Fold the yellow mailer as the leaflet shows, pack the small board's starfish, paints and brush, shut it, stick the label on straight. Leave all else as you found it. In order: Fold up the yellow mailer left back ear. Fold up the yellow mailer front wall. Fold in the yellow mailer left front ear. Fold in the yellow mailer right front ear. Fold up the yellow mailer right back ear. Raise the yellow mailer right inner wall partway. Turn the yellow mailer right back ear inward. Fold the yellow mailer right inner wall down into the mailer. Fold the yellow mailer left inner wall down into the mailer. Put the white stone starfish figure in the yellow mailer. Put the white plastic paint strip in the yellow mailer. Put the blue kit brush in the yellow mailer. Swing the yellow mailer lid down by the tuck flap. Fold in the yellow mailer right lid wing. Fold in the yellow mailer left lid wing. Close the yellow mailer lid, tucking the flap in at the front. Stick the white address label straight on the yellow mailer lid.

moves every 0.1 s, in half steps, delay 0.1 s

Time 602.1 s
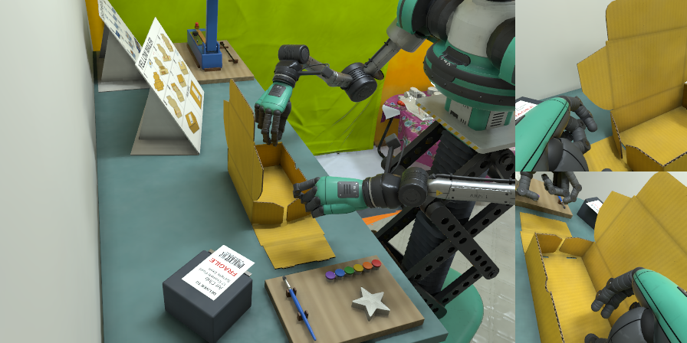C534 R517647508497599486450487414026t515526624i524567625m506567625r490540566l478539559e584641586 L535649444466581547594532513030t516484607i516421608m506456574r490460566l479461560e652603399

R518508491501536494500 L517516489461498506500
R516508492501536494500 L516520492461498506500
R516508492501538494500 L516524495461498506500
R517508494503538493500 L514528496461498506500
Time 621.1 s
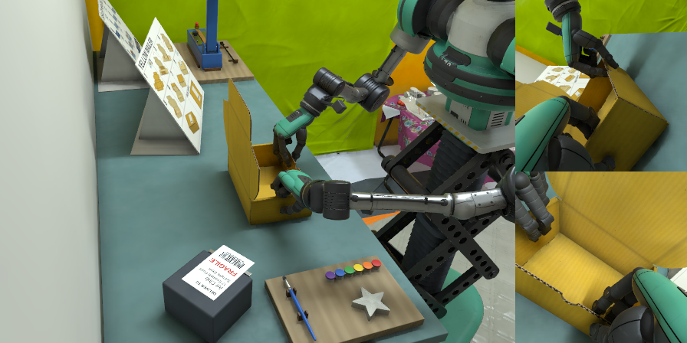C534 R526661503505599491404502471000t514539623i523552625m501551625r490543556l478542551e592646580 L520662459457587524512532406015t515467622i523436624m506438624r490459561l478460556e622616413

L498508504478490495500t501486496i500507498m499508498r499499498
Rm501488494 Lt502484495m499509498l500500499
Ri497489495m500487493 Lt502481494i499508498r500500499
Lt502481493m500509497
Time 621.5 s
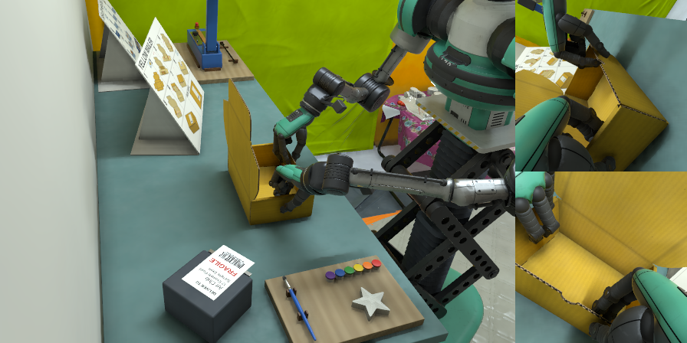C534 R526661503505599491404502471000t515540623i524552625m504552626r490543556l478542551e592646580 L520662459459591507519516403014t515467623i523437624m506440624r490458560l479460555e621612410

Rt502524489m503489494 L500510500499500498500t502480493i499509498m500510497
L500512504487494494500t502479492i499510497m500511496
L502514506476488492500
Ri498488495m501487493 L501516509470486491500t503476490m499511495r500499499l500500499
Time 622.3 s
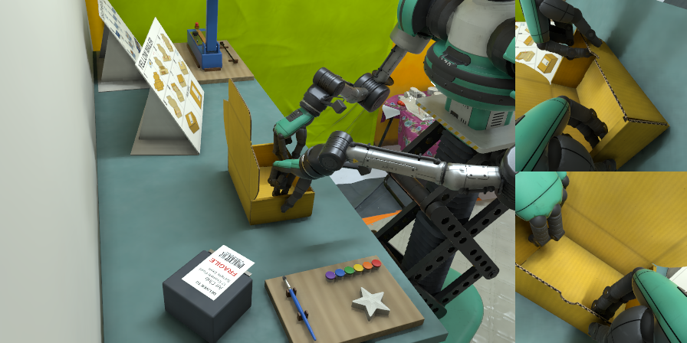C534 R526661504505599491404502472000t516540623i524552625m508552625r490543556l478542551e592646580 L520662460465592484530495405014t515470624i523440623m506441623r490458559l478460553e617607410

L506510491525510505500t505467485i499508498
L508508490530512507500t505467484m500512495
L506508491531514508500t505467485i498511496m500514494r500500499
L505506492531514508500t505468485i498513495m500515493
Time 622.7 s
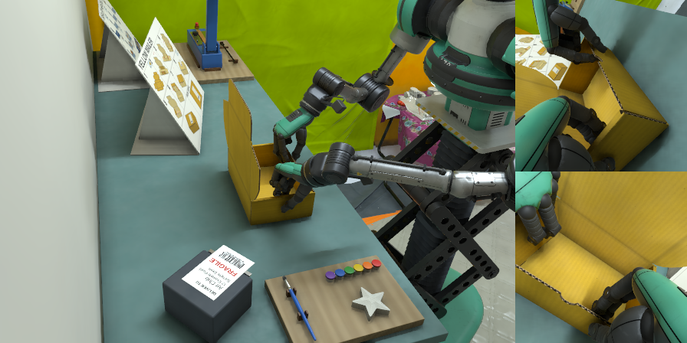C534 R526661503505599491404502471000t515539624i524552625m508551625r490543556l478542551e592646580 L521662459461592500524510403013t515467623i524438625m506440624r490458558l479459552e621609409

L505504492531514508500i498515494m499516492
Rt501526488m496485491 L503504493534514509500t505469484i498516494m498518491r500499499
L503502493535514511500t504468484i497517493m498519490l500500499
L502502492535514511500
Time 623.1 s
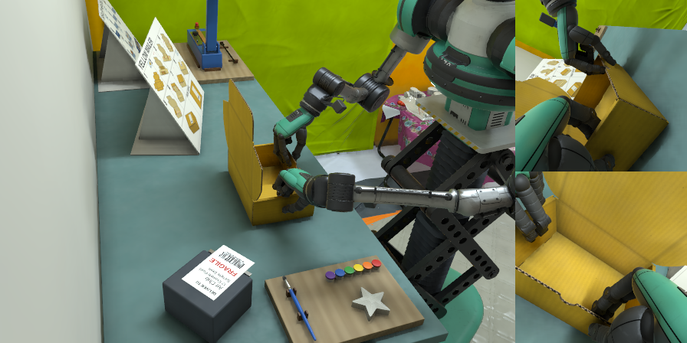C534 R526661503505599491404502471000t515539624i524552625m508551625r490543556l478542551e592646580 L521662458457587524513533407012t516465622i524437625m507439625r490458557l479459552e623615411

L501500494530514509500i498520492m499521488
L500500500508504502500t502475489i499517494m496519490r500500499l500499499
L500502507482492495500t502478491i498516494m498519490e505478482
L499502510469488492500t503474488i497518493m503519489
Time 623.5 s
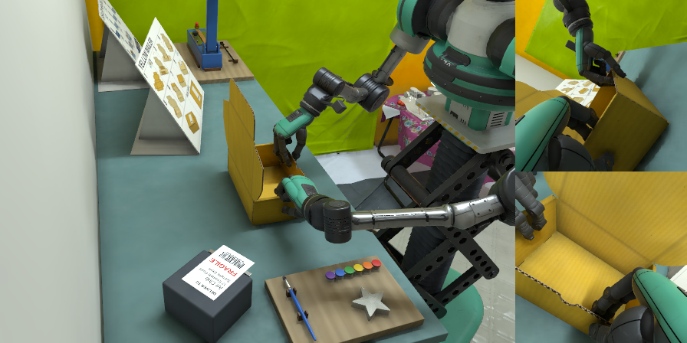C534 R526661503505599491404502471000t515539624i524551625m508551625r490543556l478542551e592646580 L522662458455579542505549413012t516464622i524436625m502438626r490457557l478459551e622620415

L501506509465486489500t503470485i497520492m499521488
L500508507465484489500t503467483
L500510507467486490500
L498512504480490494500t503466482i497517493m501518490
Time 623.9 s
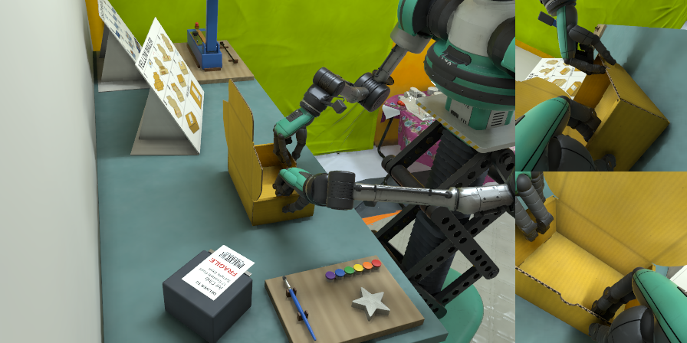C534 R526661503505599491404502471000t515539624i524552625m508551625r490543556l478542551e593646580 L521662458457589516517526405011t517466623i524438624m504440624r490457556l478458551e623613410

hold
hold
L501512497499500498500t503464481i498515495m498517492
hold
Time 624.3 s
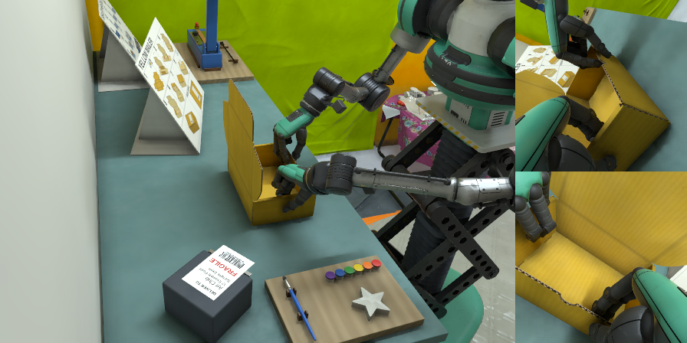C534 R526661503505599491404502471000t515539624i524552625m508551625r490543556l478542551e593646580 L521662459459591507521517404011t517467623i523439624m508441624r490457556l478458551e622610409

Rt502525488i498491496
Lt501472488i499512496m500513494
L499506498t501490497i500504499m501504498
Ri497492497 L499504498496498498500t500501500i500499500m501500500
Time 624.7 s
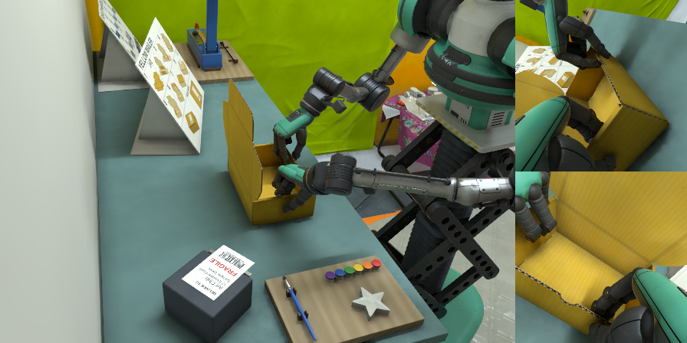C534 R526661503505599491404502471000t515539624i525552625m508551625r490543556l478542551e593646580 L521662459459591507521517404012t516467623i523439624m506441624r490457556l478458551e622610409

L496510505491496497500t500501500m500498500
L492518510482494495500t500501500i500498500m500498500
L494522509480492494500t500501500i500498500m500498500
L494520506480492494500t500500499i500498500m500498500
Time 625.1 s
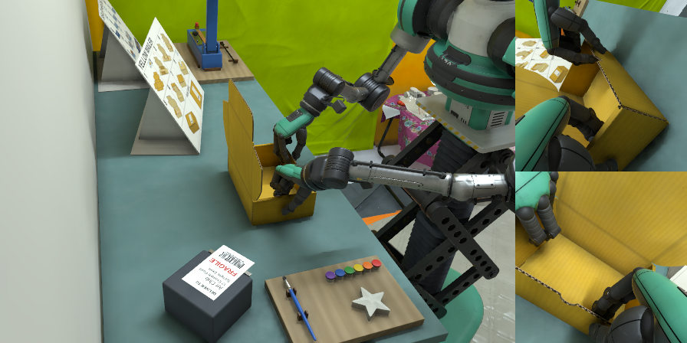C534 R526661503505599491404502471000t515539624i524552625m508551625r490543556l478542551e593646580 L520664460462592498524508403019t516472624i523436624m506439624r490457556l478458551e620609410

L497514502486494497500m500498500
Li500499500
L502504499t499500500i501497501m500498501r500503510l501503509
Lt499493499i500502500m500502500r500502509l501503508
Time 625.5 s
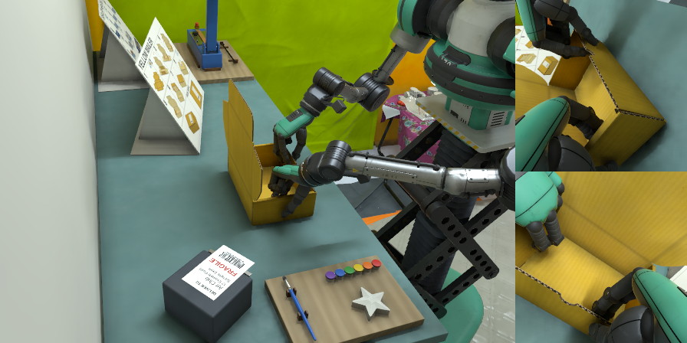C534 R526661503505599491404502471000t515539624i523552625m508551625r490543556l478542551e593646580 L520665460464593489528500404023t516473623i523434625m506436624r490457556l478458551e618608410

Lt501479495i499510498m500509497r500501505l500502505
Rt503525489i498491496 Lt504466486i498518494m499517492r500499498l500499498
Lt505462482i498519493m499518491l501500497
Lt505462482i498520493m499520491r500500497l501499498
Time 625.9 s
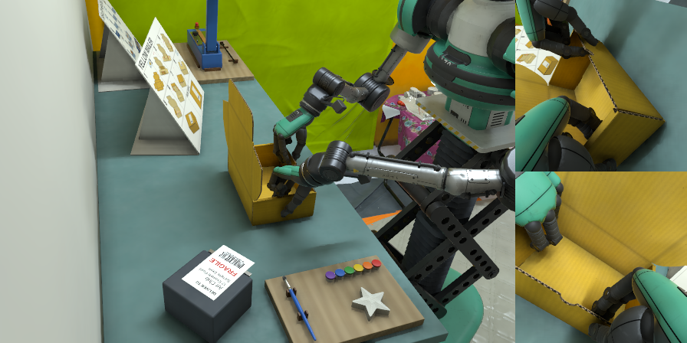C534 R526661503505599491404502471000t515539624i524551625m508551625r490543556l478542551e593646580 L520665459464592489528500404017t515469623i523436624m506438624r490459562l479460556e618608410

Lt505463482r500500497l500499498
L501502502i498515494m499515492r499499498l500500498
L501502502502500499500t505463481i498511495m498513493r499499498l500500498
L499502503504500500500m498511494r500499498l500499498
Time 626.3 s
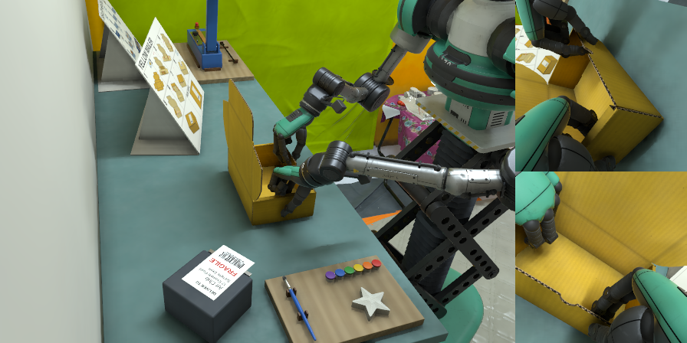C534 R526661503505599491404502471000t515539624i524551625m507551625r490543556l478542551e593646580 L520665459464592489528499404006t516466623i523444623m506445622r490457558l479460553e618608410

L501500502514506503500l500499498e507500496
L502498499526510507500t505466482
Rt504526488i498493497 L502496496531510508500r500501499l500499499
L502496496531512508500t505464481i499512496m501515493
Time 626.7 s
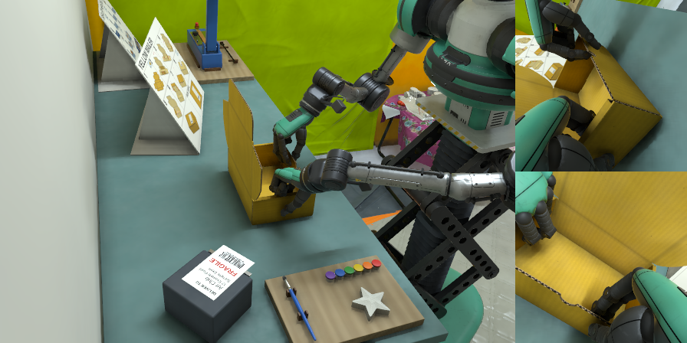C534 R526661504505599491404502472000t515539624i524551625m507551625r490543556l478542551e593646580 L521665459461592500523510403004t516464622i522445622m504445622r490456557l478459551e619608410

L501494494533512510500
L501494494533512510500i498513495
L501496494533512510500m504516491
L501498494534512509500i498514494m504517490
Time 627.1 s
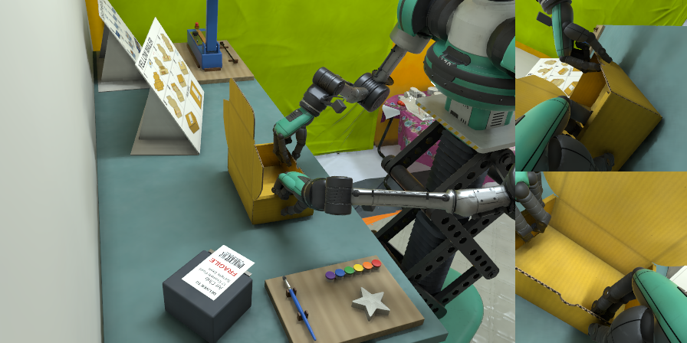C534 R526661504505599491404502471000t516539624i524551625m507551625r490543556l478542551e592646580 L521664458457587523513532406004t516463622i522444624m500445624r490456557l478458551e622614411

L500498493534512509500
L501498494529510508500
L502498499507502500500
L502500503485496495500
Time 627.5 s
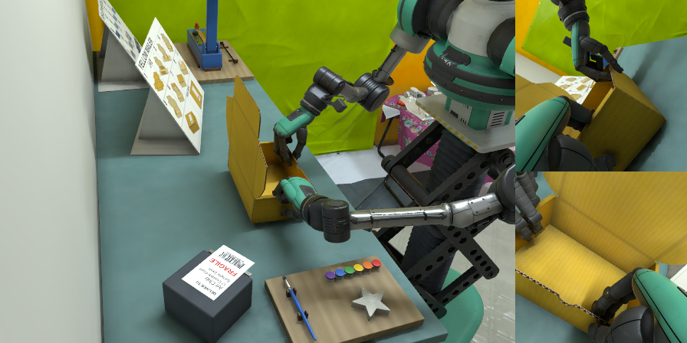C534 R526660503505599490404502471000t516539624i524551625m507551625r490543556l478542551e592646580 L521663457454579541506548413005t517464623i524443624m507445625r490457556l478458551e621620416

L502500506474490493500e509468473
L501502509470488491500
L499502510467488490500
L499502510469488492500
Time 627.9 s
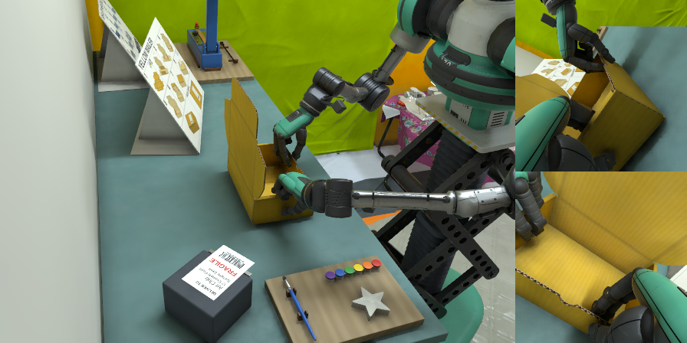C534 R526661503505599491404502471000t516539624i524551625m507551625r490543556l478542551e593646580 L521664458458588519516528405004t518463623i524444624m508445625r490457556l478458551e622614411

L500500507481490496500
hold
hold
L500502500
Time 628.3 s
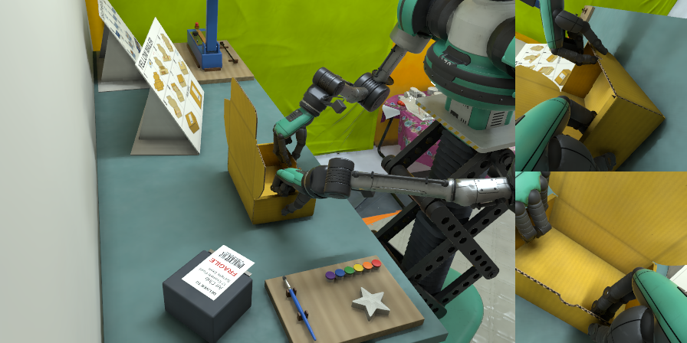C534 R526661504505599491404502471000t516539624i524551625m507551625r490543556l478542551e593646580 L521664458460591507521516404003t518464623i524445624m507446624r490457556l478458551e621610409

Lt502466483i497511495m497514491r500500499
L501506497t501473488i497507496m498511493
L502508496499500498500t500479492i498504498m497508495
L501512494502500492500t499482494i499503499m496506497
L500512493505500485500t499486495i499503499
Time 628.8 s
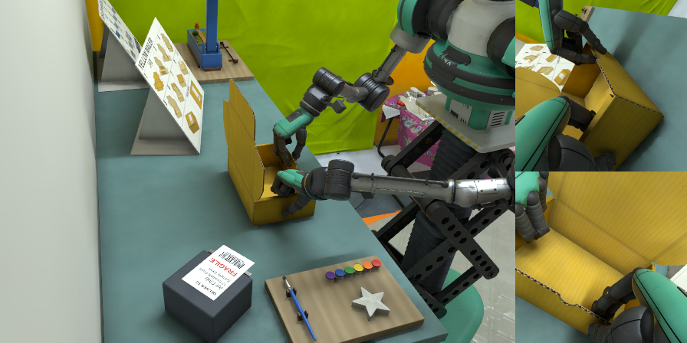C534 R526661503505599491404502471000t516539624i524551625m508551625r490543556l478542551e593646580 L521665458460591507521516404004t518463623i523444623m508445624r490457556l478458551e621610410

L497516492506500480500t499489496i499503499m499506497
L497520492504500476500t499490496i499503499m500507496
L497526492505500475500t500491497i500502500m500506497
L496530493505498475500t500491497
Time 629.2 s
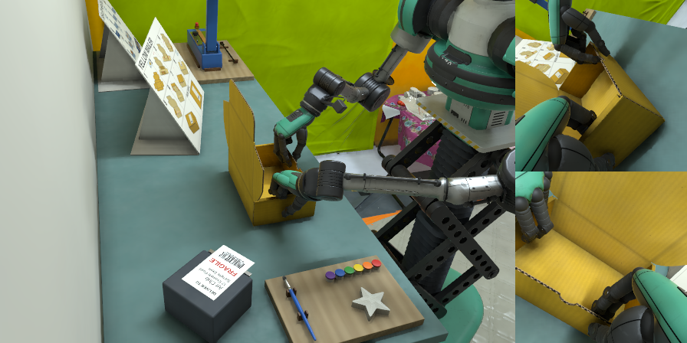C534 R527661503505599491404502471000t516539624i524552625m508551625r490543556l478542551e593646580 L521665458471595510522517404005t516464623i522443624m506444624r490456555l478458551e617610412

L496532493505498478500m500503499
L496534493505498478500i500501499
Rm497484490 L496536493t501490497
L497538495
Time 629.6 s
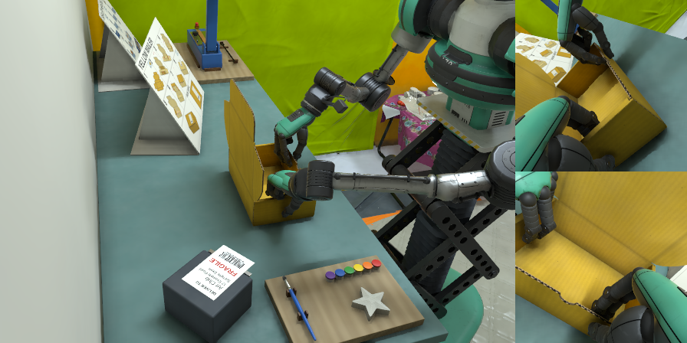C534 R527661503504599490404502471000t516539624i524552625m508552626r490543556l478542551e593646580 L521665458482597514524518405006t515465624i523444624m506444624r490456555l478458551e612609415

Lt501490497
hold
Rm498485491 Lm500501499
hold
hold
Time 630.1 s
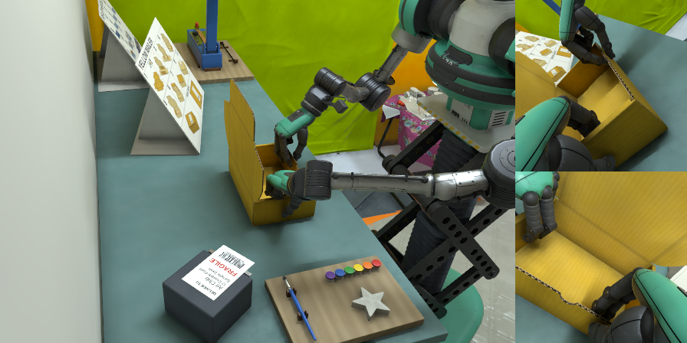C534 R527661503504599490404502471000t516540624i524552625m507552626r490543556l478542551e593646580 L521665458482597514525518405007t515466624i523444623m506445624r490456554l478458551e612609415

Rm497483490 L498528497
L499518498t501492498
L499516498t500497499m500501500
Rm498485491 Lt500501500i500499500m500499500r500500501
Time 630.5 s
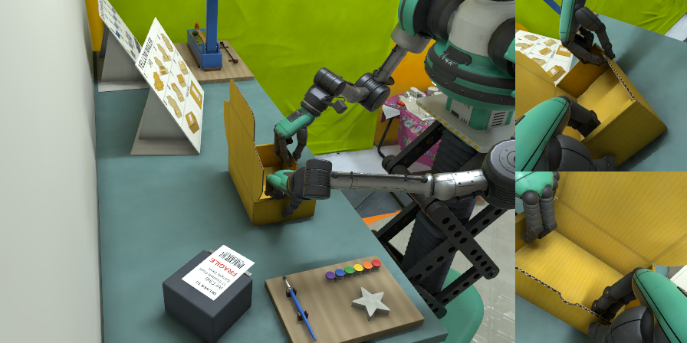C534 R527661503505599491404502471000t516540624i524552625m506552626r490543556l478542551e593646580 L521664458484598514525517405007t515466624i523444624m506444623r490456555l478458551e612609415

Lt500502500r500500499
Lt500502500i500498500m500498500r500501500
Rm497483490 Lt500502500i500497500m500497500r500501500
Lt500505500i500493501m500492501r500501502l500501501
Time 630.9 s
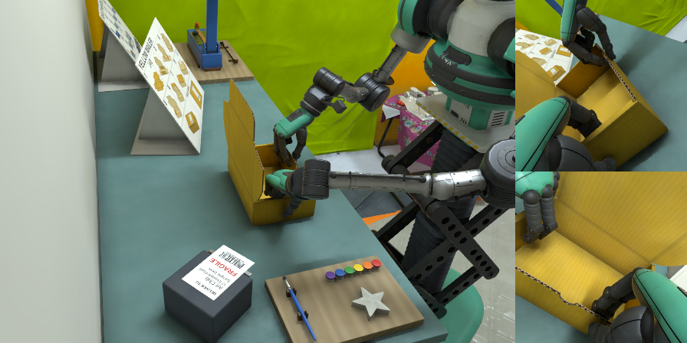C534 R526661503505599491404502471000t516539624i524552625m508552625r490543556l478542551e593646580 L521664458485598514525518405011t515469624i523442623m506443624r490457554l478458551e612609415

Lt500505500m500492501r500502505l501503503
Rm498484491 Li501494501m500493501r500503510l501503504
Li501496501l501501505
L501516497r500501509l500500504
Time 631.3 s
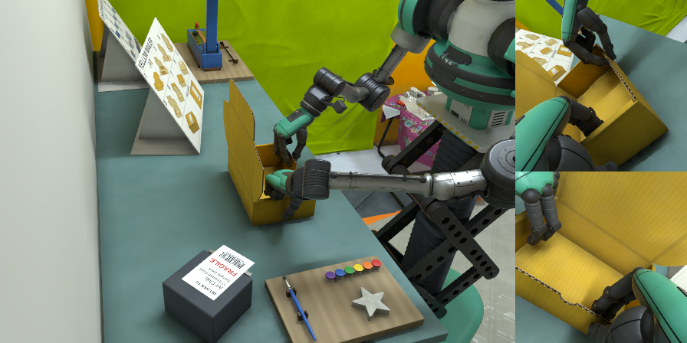C534 R526661503505599491404502471000t516540624i524552625m506552626r490543556l478542551e593646580 L521664458485598515526518405024t515474624i523435625m507434625r490460558l478461554e612609415

L500510500r500500508
L498500501r499498511l500500502e493488497
L498490501r499498511
L500482500l501500502
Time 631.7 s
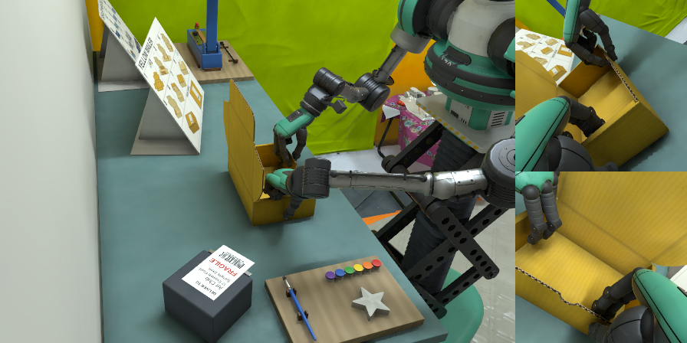C534 R526661503505599491404502471000t516539624i524552625m507552626r490543556l478542551e593646580 L521663458486598514526518405026t515474624i524433625m507433625r490460568l478461558e612608415

L500486500r500499505
Lr500500498
Lr500501496
L500502500r500501495
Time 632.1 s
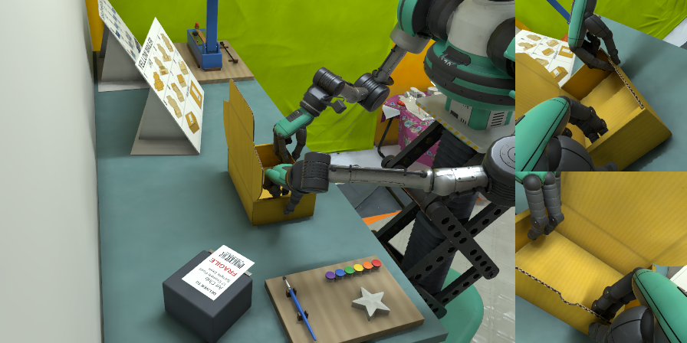C534 R526661503505599491404502471000t516539624i524552625m507552626r490543556l478542551e592646580 L521661458487598514526517405026t515474624i524433625m507433625r490459573l479461559e611607414

Rt504529485i497489495m498482488
Rt505536479i496485493m498478485 Lr500500498
Rt504529486i497489495m498483490 Lr500500498
R501502502t501510497i498497499m500494498
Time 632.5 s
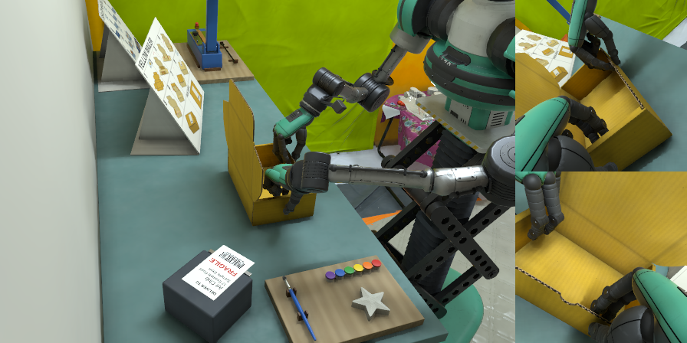C534 R526661503505599491404502471000t516539624i527551625m506551625r490543556l478542551e593646580 L521660458487598514526517405026t515474624i524433625m507433625r490460569l479461559e611607414

Rt500499500i498501501m501501501 Lr500500498
Rt500499500i499502500m500502500
Rt500498500i500502500
Rt500498499i500503499m500502499
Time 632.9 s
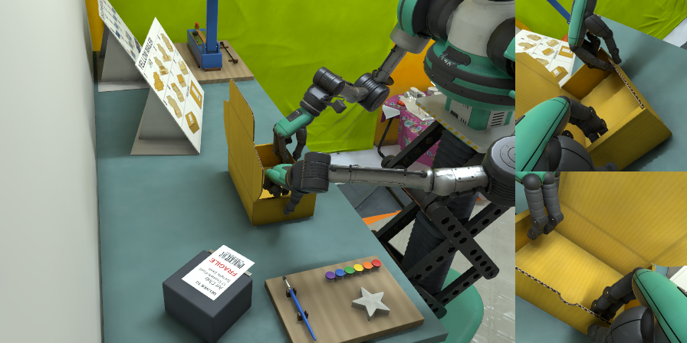C534 R526661503505599491404502471001t516537624i525553626m507553626r490543556l478542551e593646580 L521660458487598514526517405026t515474624i524433625m507433625r490460567l479461559e611607414

Rt500495500i500507500m500507500r500499501l500499501
Rt499489500i500512500m500514499r500499502l500500503
Rt499492501i499510501m500511500r500498506l500499504
Ri499506500r500499504l501498506
